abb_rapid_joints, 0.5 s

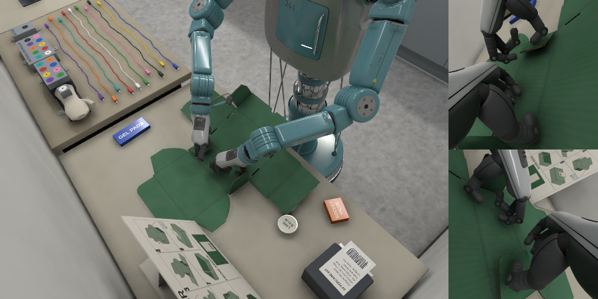R joints 66 6 -81 57 46 -37 21, 600 38 821, 10 5 -99, 77 63 11, 21, tips 19 22 106, 17 73 108, 6 44 74. L joints 44 19 -35 66 52 -56 -30, 584 141 799, 2 -2 -100, -68 73 -3, 23, tips 17 -21 106, 17 -73 107, 6 -44 75. Torso joints 326. Base. Camera 907 595 1700, -34 -48 -81, -75 65 -8
T_ROB_R: MoveAbsJ [66.1,5.9,-81.5,56.7,45.8,-36.6,21.4], vmax, fine, tool0;
T_ROB_R: g_MoveTo 20.9;
T_ROB_R: Set_thumb [18.6,22.3,105.7];
T_ROB_R: Set_index [16.9,72.7,107.8];
T_ROB_R: Set_middle [6.2,43.6,74.0];
T_ROB_L: MoveAbsJ [43.8,18.6,-35.2,66.4,52.3,-56.5,-30.3], vmax, fine, tool0;
T_ROB_L: g_MoveTo 22.7;
T_ROB_L: Set_thumb [16.6,-20.7,105.8];
T_ROB_L: Set_index [16.6,-72.7,107.4];
T_ROB_L: Set_middle [5.7,-44.1,74.5];
Set_torso [325.6];
Set_base [0.0,0.0,0.0];

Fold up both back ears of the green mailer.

T_ROB_R: MoveAbsJ [66.2,5.3,-81.5,55.4,46.3,-36.9,20.1], vmax, fine, tool0;
T_ROB_R: g_MoveTo 21.3;
T_ROB_R: Set_thumb [17.5,21.4,106.2];
T_ROB_R: Set_middle [6.2,43.7,74.1];
T_ROB_L: MoveAbsJ [43.5,18.2,-35.1,65.0,52.8,-55.4,-31.6], vmax, fine, tool0;
T_ROB_L: g_MoveTo 21.7;
T_ROB_L: Set_thumb [15.6,-21.7,108.8];
T_ROB_L: Set_index [15.8,-72.7,107.5];
Set_base [0.0,0.2,0.0];
